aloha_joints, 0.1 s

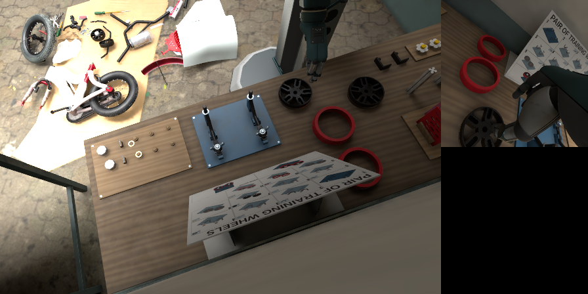R joints -73 42 133 -32 0, 172 425 153, 0 0 -100, 29 96 0, 37, tips 15 11 125, 15 83 125, 6 44 75. Torso joints 820. Base. Camera 532 807 825, -5 -35 -94, -94 33 -7
[-1.275, 0.735, 2.314, -0.552, 0.000, 0.38, 0.015, 0.011, 0.125, 0.015, 0.083, 0.125, 0.006, 0.044, 0.075, 0.820, 0.000, 0.000, 0.000]

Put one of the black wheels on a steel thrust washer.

[-1.274, 0.735, 2.312, -0.551, 0.000, 0.38, 0.015, 0.011, 0.125, 0.015, 0.083, 0.126, 0.006, 0.044, 0.075, 0.820, -0.008, 0.000, 0.003]
